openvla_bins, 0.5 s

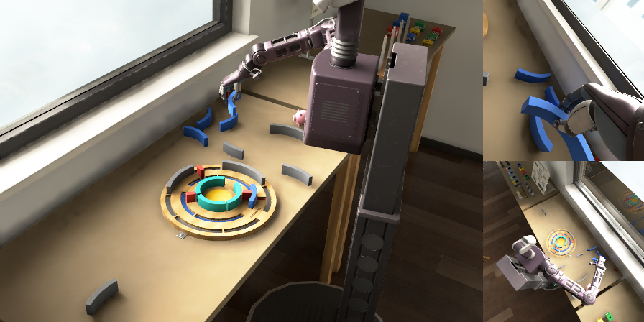R -40 -217 1975, -4 82 57, -100 -4 -1, 9, tips 12 29 105, 19 50 106, 5 50 105, -8 34 52, -16 30 49. Base. Camera 1847, 3 -82 -56

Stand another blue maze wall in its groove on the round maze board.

126 177 51 130 66 86 0 128 128 128 128 128 128 128 128 128 128 128 128 128 128 128 128 128 128
